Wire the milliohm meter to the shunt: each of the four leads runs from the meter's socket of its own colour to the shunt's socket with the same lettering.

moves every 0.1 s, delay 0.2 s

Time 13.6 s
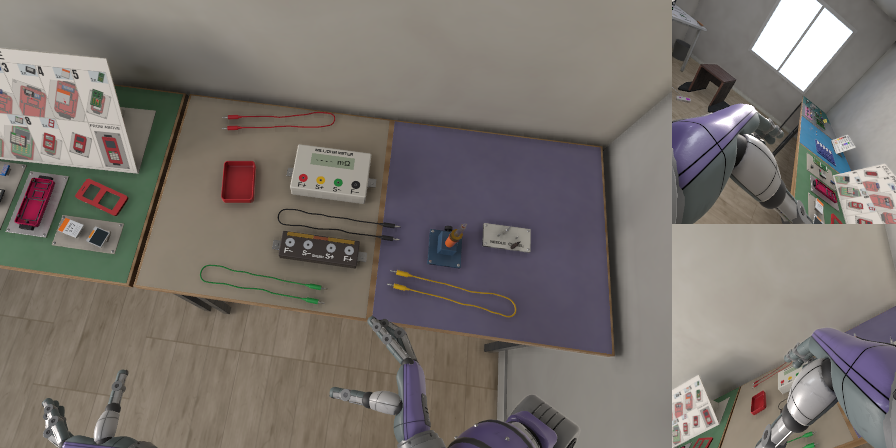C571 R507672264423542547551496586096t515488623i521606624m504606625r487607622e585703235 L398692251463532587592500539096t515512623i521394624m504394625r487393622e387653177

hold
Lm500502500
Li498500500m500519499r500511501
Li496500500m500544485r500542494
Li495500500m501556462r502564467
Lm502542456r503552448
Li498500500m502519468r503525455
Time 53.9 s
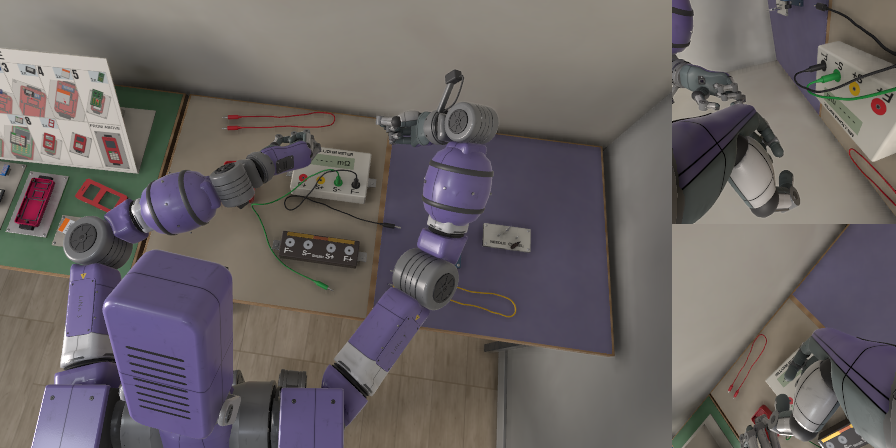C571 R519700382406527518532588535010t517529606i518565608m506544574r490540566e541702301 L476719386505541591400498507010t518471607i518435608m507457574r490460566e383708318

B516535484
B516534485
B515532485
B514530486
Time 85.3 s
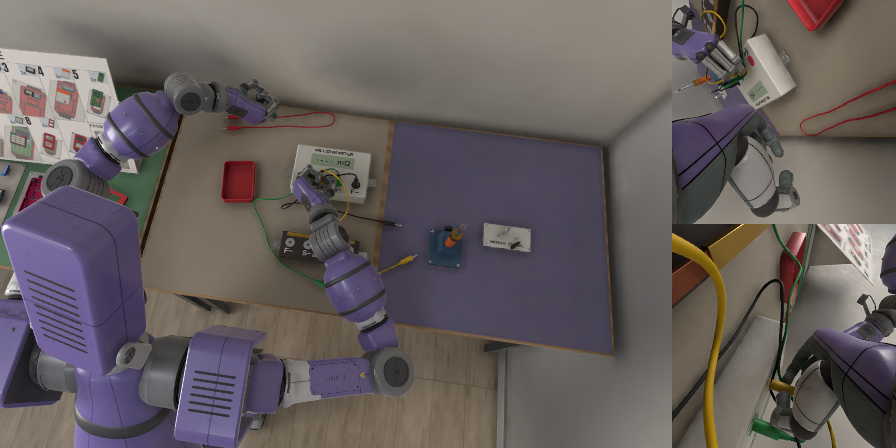C571 R490747375539539583409500542004t517532606i518558609m506543574r490540566e524737260 L458726419549535580436451560010t518471607i518435608m507457574r490460566e368705346

Rt502515492i504483489m500500497r500500497
Rm500500497r500500497
Rt502515492m500500497r500500497
Rt502516491i504482488m500500497r500500497
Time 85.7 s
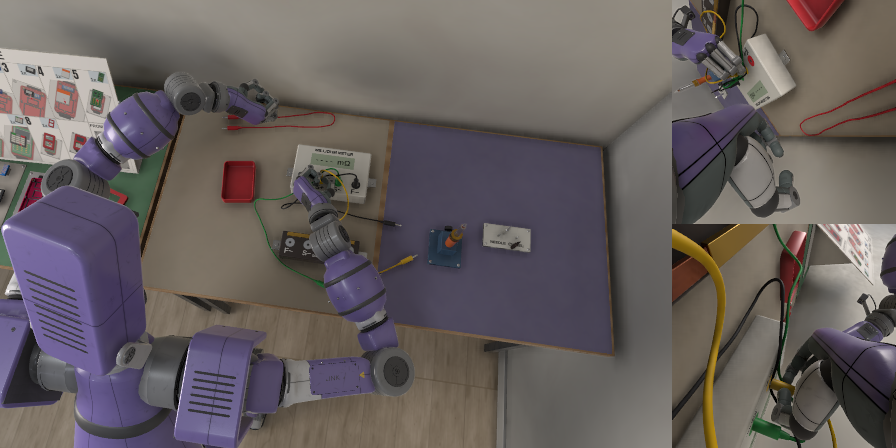C571 R491747375539539583409500542000t518536605i518557609m507543570r490540562e524737260 L459726419549535580436451560010t518471607i518435608m507457574r490460566e368705346

Rm500500497
R500500500t502517490i505480486m500500497r500501497
R500498500m500500497
R500496500t502518489
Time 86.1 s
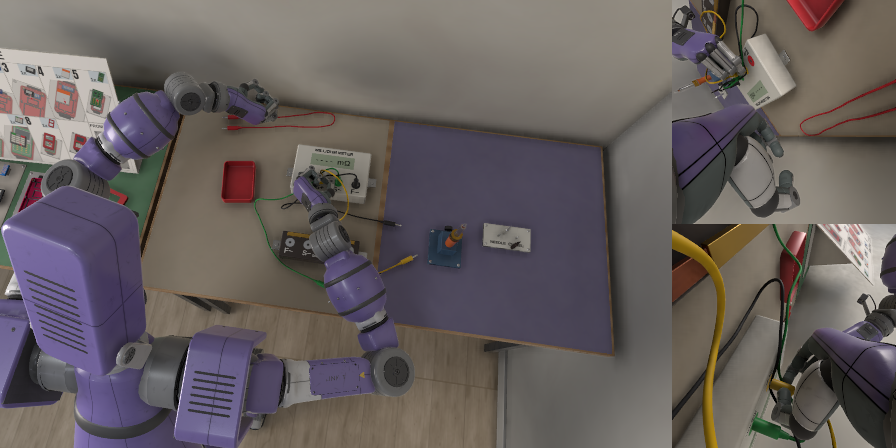C571 R491746375539539583409500542000t518536606i518558609m507543567r490540559e524737260 L459726419549535580436451560010t518471607i518435608m507457574r490460566e368705346

R501493500m500501498r500501499
R500491500
R500490500m500501499r500501499
R500488499m500501499r500501499
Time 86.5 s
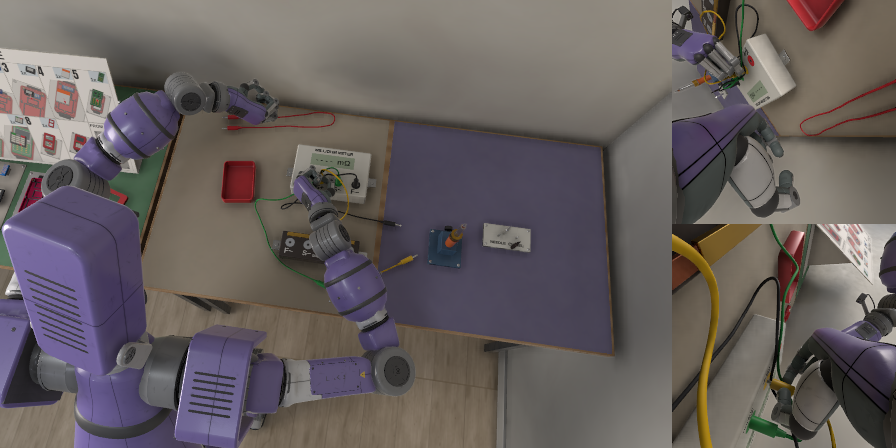C571 R491745375539540583409500542000t518536605i518557609m507544564r490542557e525736260 L459727419549535580436451560010t518471607i518435608m507457574r490460566e368705346

R500485498
R499482498
R500478498i505480485
R500479498
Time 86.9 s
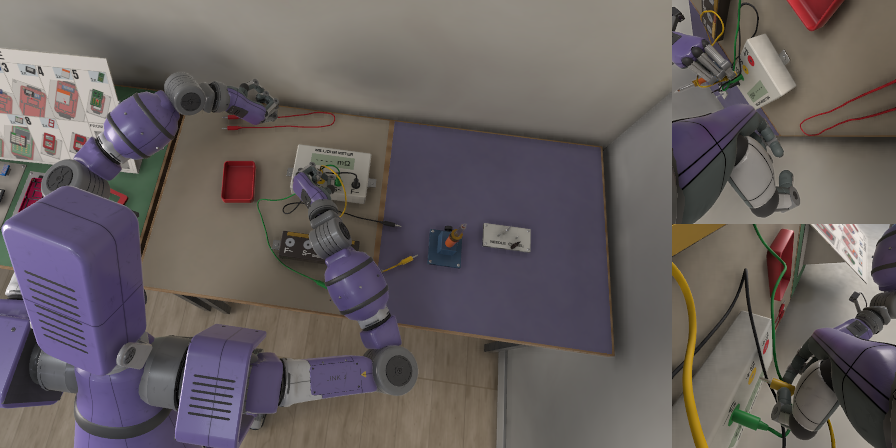C571 R491740375539540583409500542000t518536605i518557609m507545563r490543556e526734261 L459726419549535580436451560010t518471607i518435608m507457574r490460566e368705346

R500483498
R500489499
hold
hold
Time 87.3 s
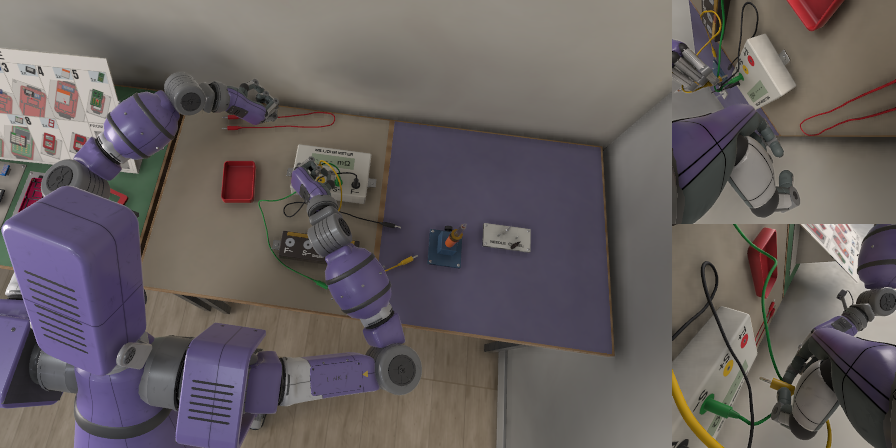C571 R491732374539539583409500542000t518536605i518557609m507545562r490543556e527730262 L459726419549535580436451560010t518471607i518435608m507457574r490460566e368705346

hold
hold
R497503502
R495507504
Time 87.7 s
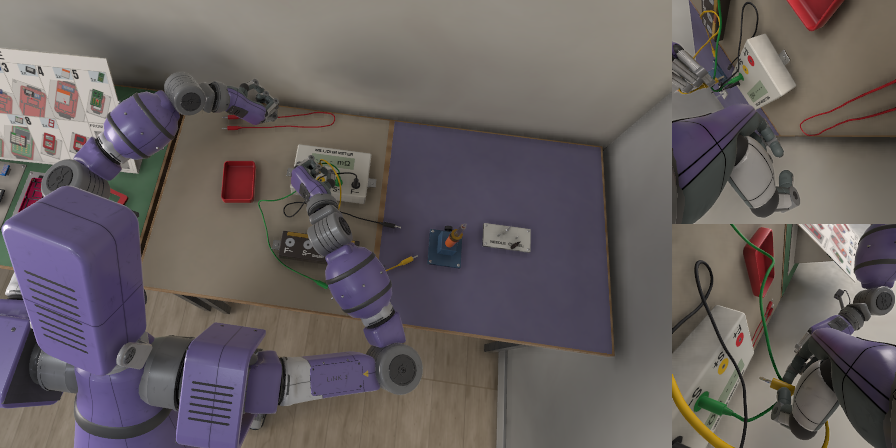C571 R491730374539540583409500542000t519536605i518557609m507545562r490543556e527729262 L459727419549535580436451560010t518471607i518435608m507457574r490460566e368705346

R493511506
R493513506
R495515504
R497516502
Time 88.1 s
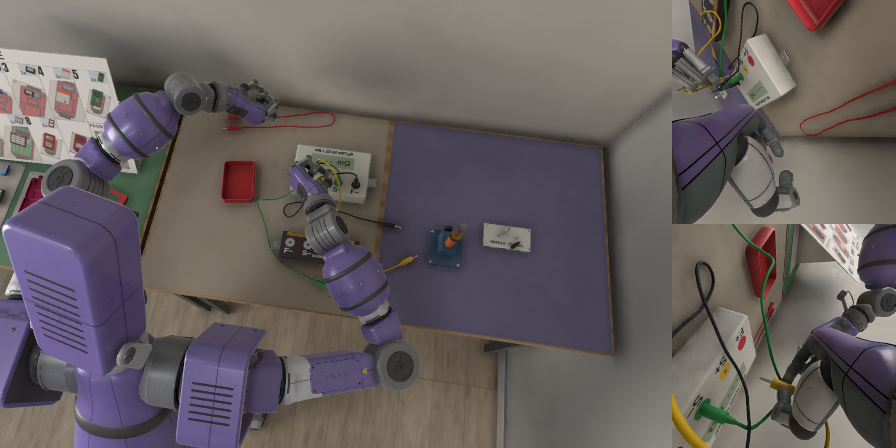C571 R488734376539540583409500542000t519536605i518557609m507545562r490543556e525734265 L459727419549535580436451560010t518471607i518435608m507457574r490460566e368705346

R499516500
R502514498
R505509493
R508504488
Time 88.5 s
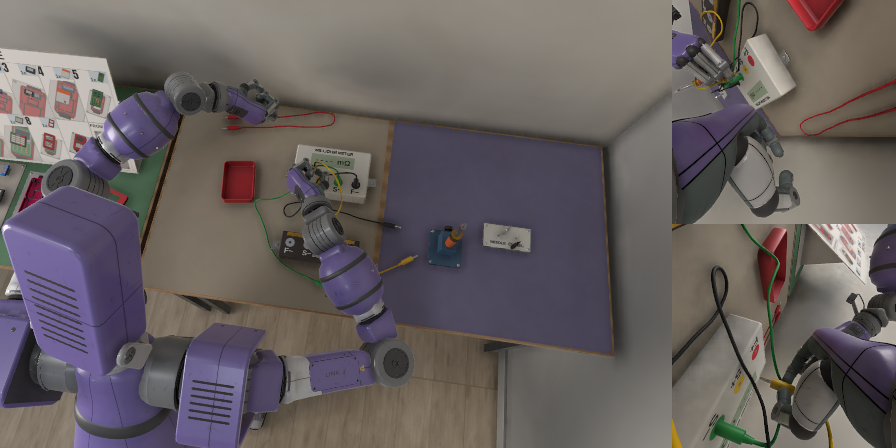C571 R487739377539539583409500542000t519536605i518557609m507545562r490543556e524737264 L459726419549535580436451560010t518471607i518435608m507457574r490460566e368705346

R509501485
R509501485
R507500487
R506500491
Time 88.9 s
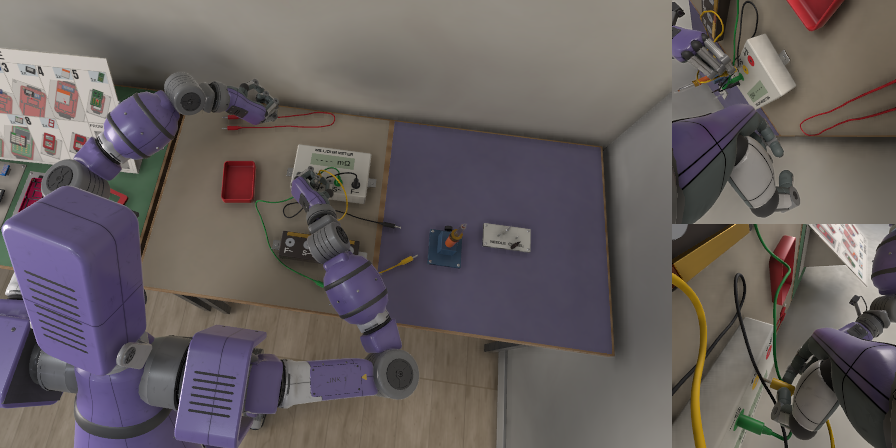C571 R491742371539539583409500542000t519536605i518557609m507545562r490543556e527731256 L459726419549535580436451560010t518471607i518435608m507457574r490460566e368705346

R503500495
hold
hold
hold
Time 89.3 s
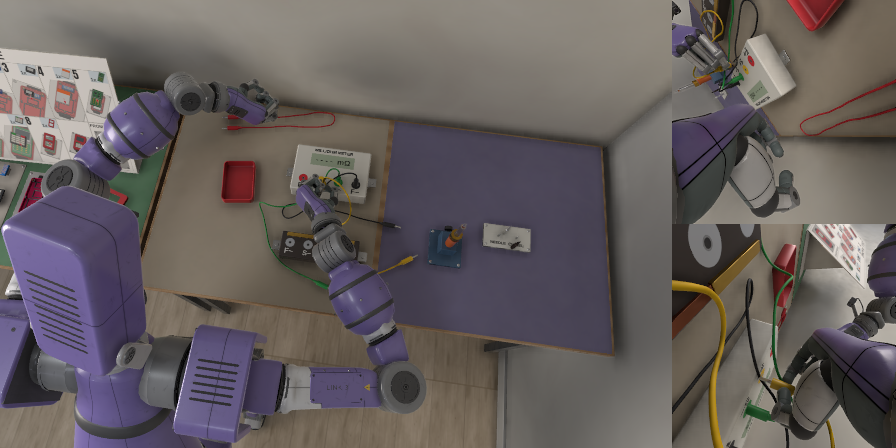C571 R493742368539539583409500542000t519536605i518557609m507545562r490543556e528727252 L459726419549535580436451560010t518471607i518435608m507457574r490460566e368705346

R500500504
R499499508
R498498512
R498498514
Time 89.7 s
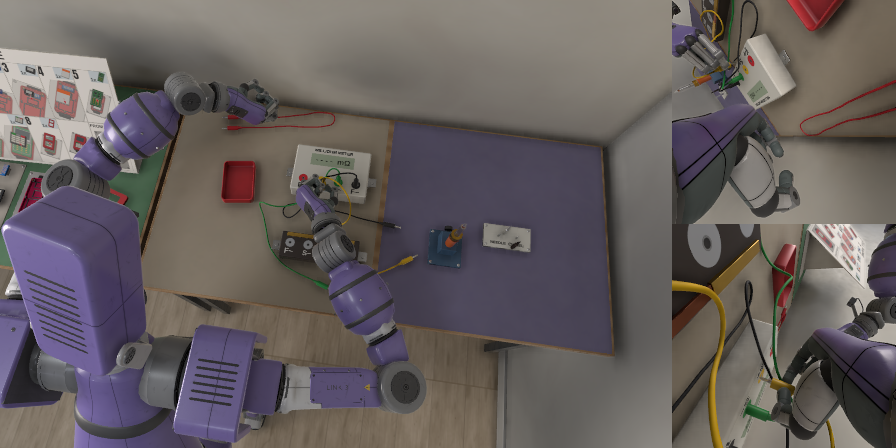C571 R493742369539540583409500542000t519536605i518557609m507545562r490543556e528728254 L459726418549535580436451560010t518471607i518435608m507457574r490460566e368705346

R498498513
R498498510
R499499506
hold
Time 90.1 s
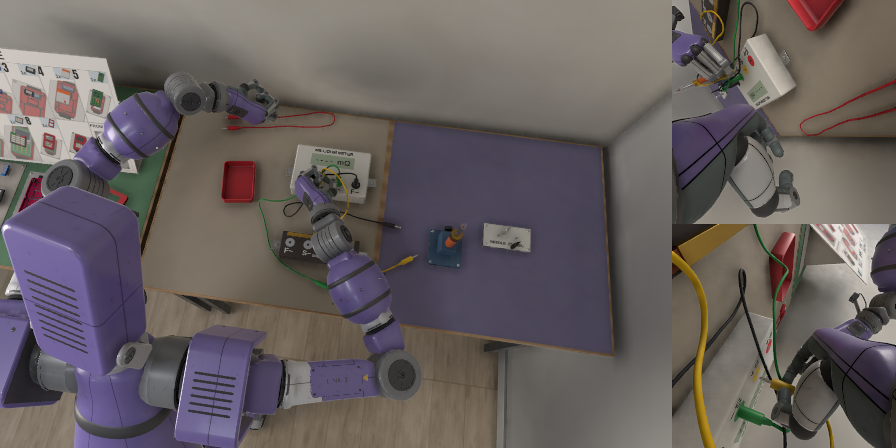C571 R492741374539540583409500542000t519536605i518557609m507545562r490543556e526732260 L459727419549535580436451560010t518471607i518435608m507457574r490460566e368705346

hold
hold
hold
hold
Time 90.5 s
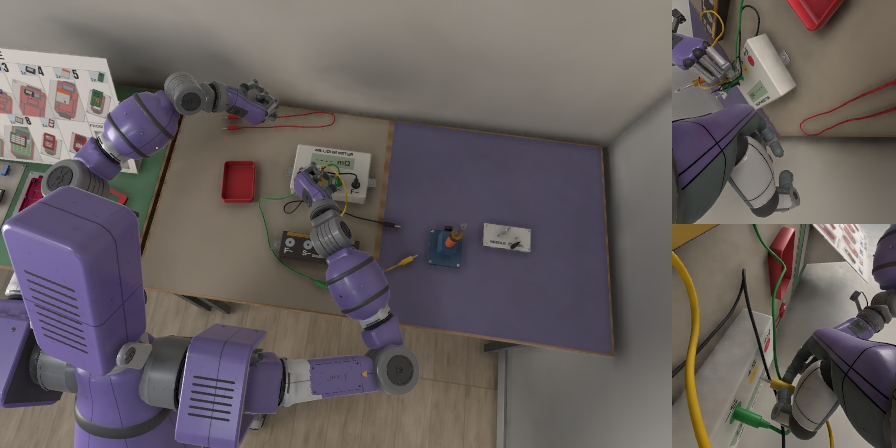C571 R491741375539540583409500542000t519536605i518557609m507545562r490543556e526733261 L459726419549535580436451560010t518471607i518435608m507457574r490460566e368705346

R500500497
R501501494
R503501491
R504502491
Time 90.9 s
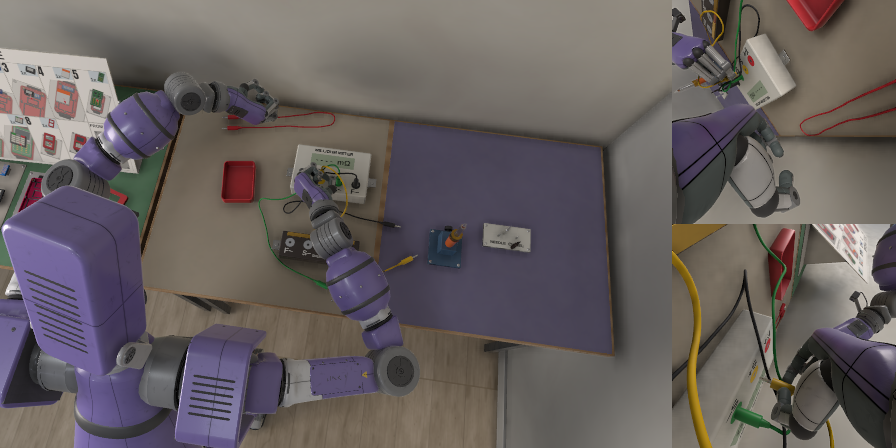C571 R492741374539539583409500542000t519536605i518557609m507545562r490543556e527732259 L459727419549535580436451560010t518471607i518435608m507457574r490460566e368705346

R504503496
R504503502
R501502507
R497501509
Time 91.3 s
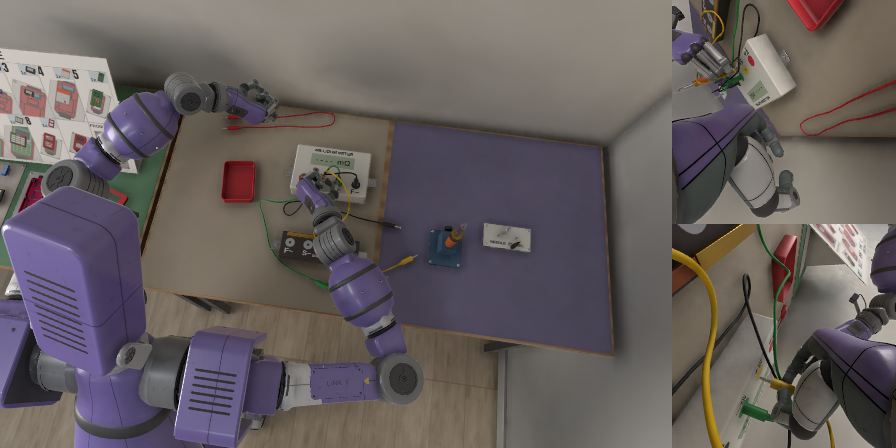C571 R493742372539539583409500542000t519536605i518557609m507545562r490543556e528729257 L459726418549535580436451560010t518471607i518435608m507457574r490460566e368705346

R493501508
R492500506
hold
R499500500
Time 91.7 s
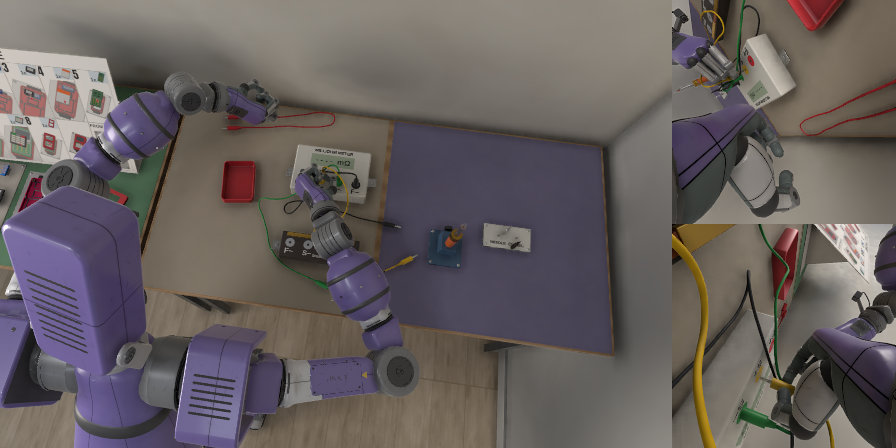C571 R491743376539539583409500542000t519536605i518557609m507545562r490543556e526734261 L459727419549535580436451560010t518471607i518435608m507457574r490460566e368705346

R501500499
hold
hold
hold
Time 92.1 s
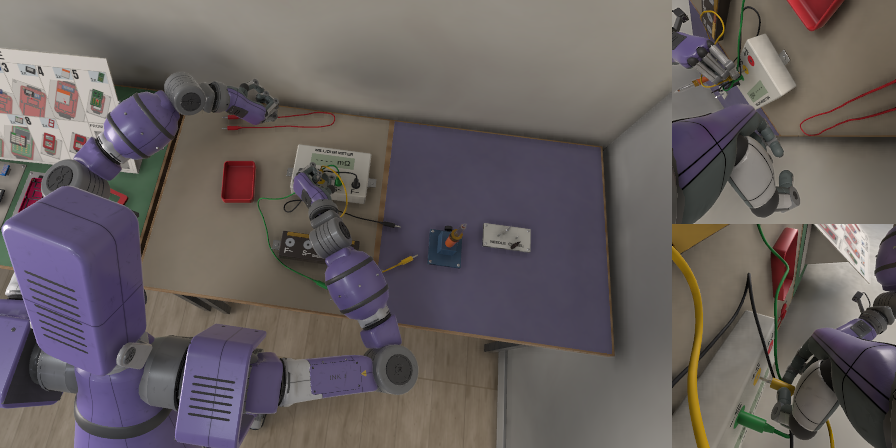C571 R491742376539539583409500542000t519536605i518557609m507545562r490543556e526734261 L459726419549535580436451560010t518471607i518435608m507457574r490460566e368705346

R500501500
R499502500
R499503500
R500504500
R500504500
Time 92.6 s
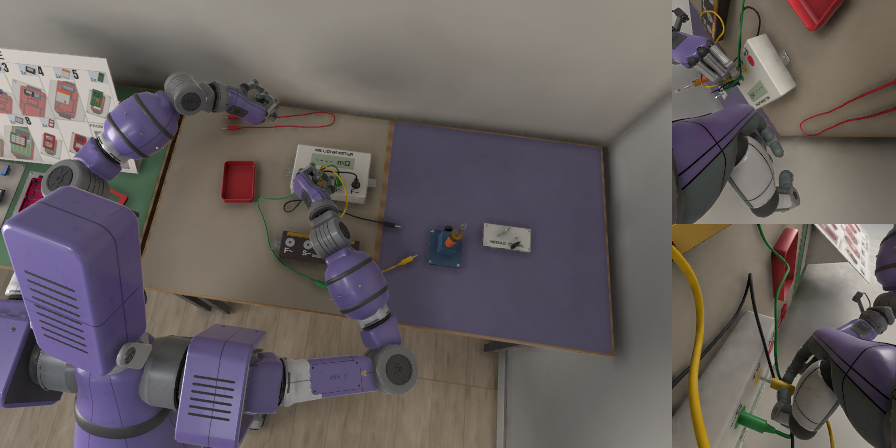C571 R491743376539539583409500542000t519536605i518557609m507545562r490543556e526735261 L459726419549535580436451560010t518471607i518435608m507457574r490460566e368705346

R500504500
R500503500
hold
R500502500
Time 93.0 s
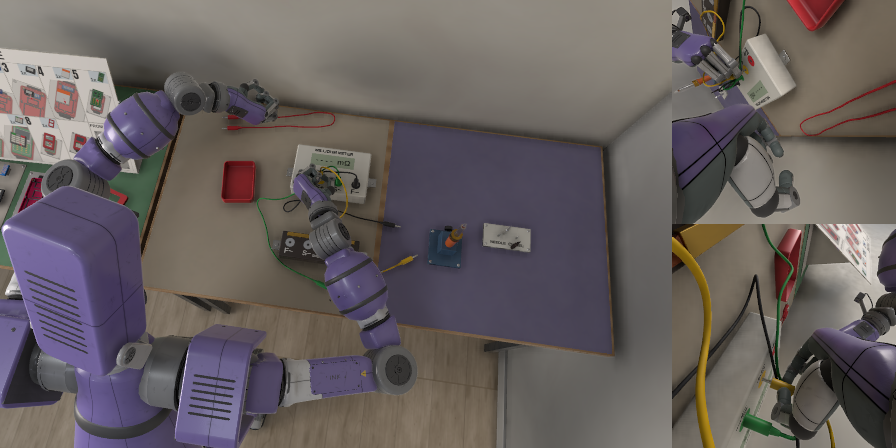C571 R491744376539539583409500542000t519536605i518557609m507545562r490543556e525735261 L459726419549535580436451560010t518471607i518435608m507457574r490460566e368705346

hold
hold
R500504500
R500507500
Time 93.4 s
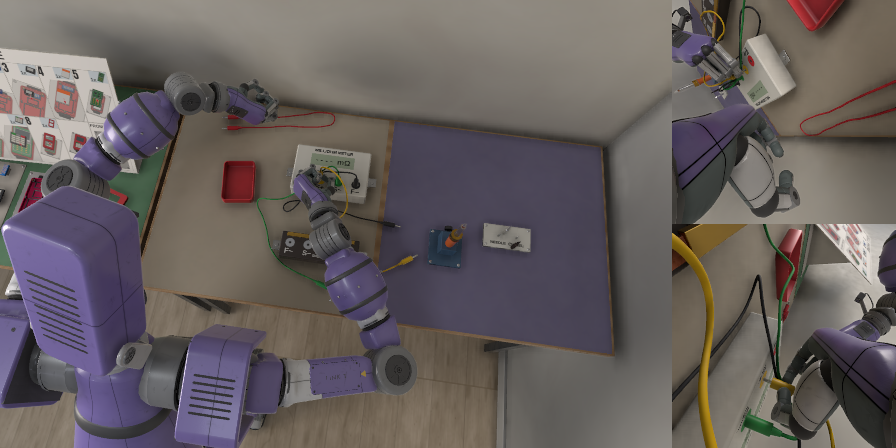C571 R491744376539539583409500542000t519536605i518557609m507545562r490543556e525735261 L459726419549535580436451560010t518471607i518435608m507457574r490460566e368705346

R500509499
R500508499
R500510499
R500511499
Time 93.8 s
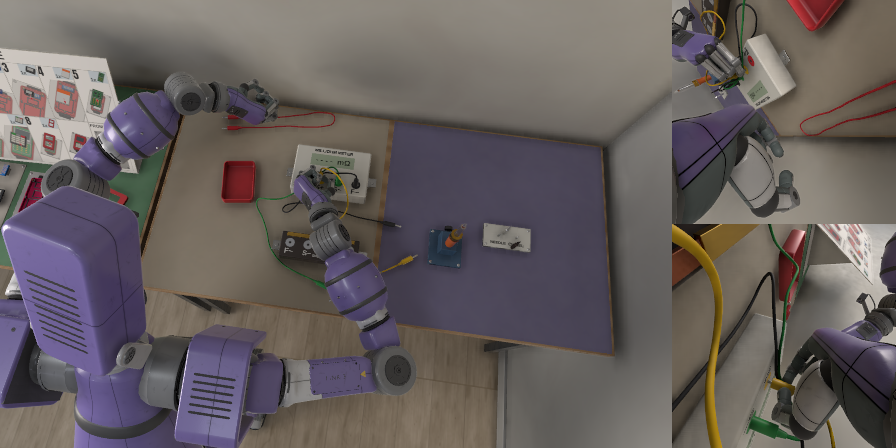C571 R491746376539539584409500542000t518536605i518557609m507545562r490543556e525736260 L459726418549535580436451560010t518471607i518435608m507457574r490460566e368705346

R500508500
hold
hold
R501505500t502515491i504482487m500500501r500500501
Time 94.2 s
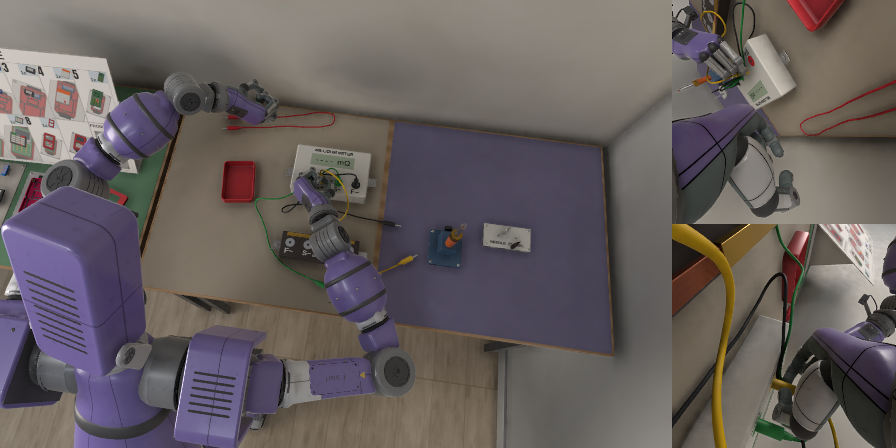C571 R491747375539539584409500542000t517537605i518557609m507545562r490543556e525737260 L458726418549535580436451560010t518471607i518435608m507457574r490460566e368705346

R501502500t501507497i502491493m500499505r500498504
Rt500497501i500503497m500497508r500497507
Rt500493501i499507498m500499508r500499506
R499501498t500491502i499507498r500499506
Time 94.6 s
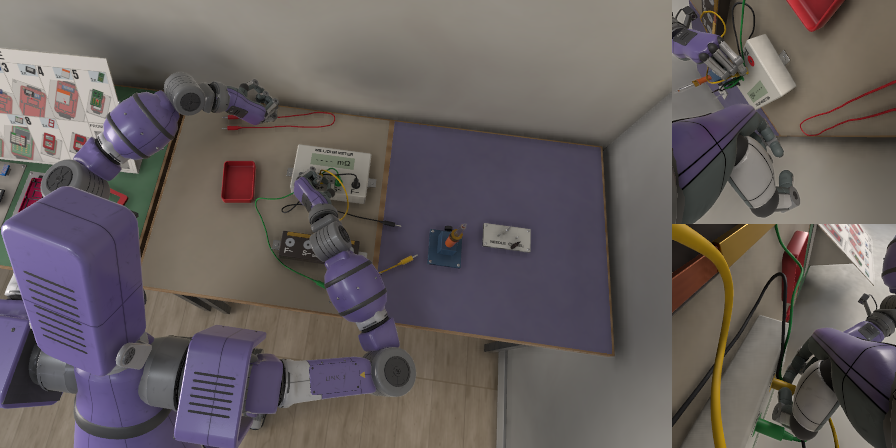C571 R491747375539539583409500542000t518537605i518558609m507544565r490542558e525736260 L458727419549535580436451560010t518471607i518435608m507457574r490460566e368705346

R497498495i499506500m500501504r500500504
R496494491t500498500i500503500m500500503
R496491489i500500501
R496488490t500501500i500498500r500500501
